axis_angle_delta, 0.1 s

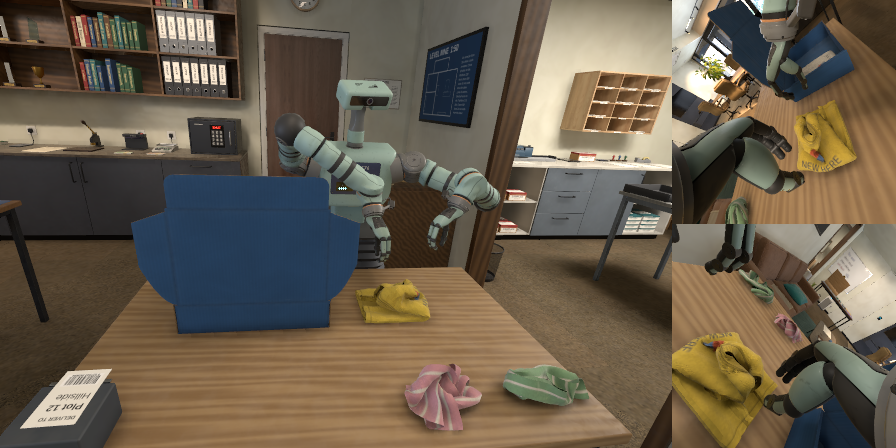R 490 14 158, -1 0 -100, 99 13 -1, 27, tips 13 19 105, 18 59 105, 4 59 105. L 486 188 193, 0 0 -100, -50 86 0, 29, tips 12 -19 105, 18 -60 105, 3 -60 105. Base. Camera 1314 -241 566, -93 14 -35, 13 99 5

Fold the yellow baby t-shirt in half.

right position: 1.6 1.8 -1.9; rotation: 0.08 -0.03 -1.00 4.5; thumb: 0.0 0.0 0.0; index: 0.0 0.0 0.0; middle: 0.0 0.0 0.0
left position: 0.0 0.0 0.0; gripper: 2.8; thumb: 0.0 0.1 0.0; index: 0.0 -0.1 0.0; middle: 0.0 -0.1 0.0
base: 0.0 0.0 0.0
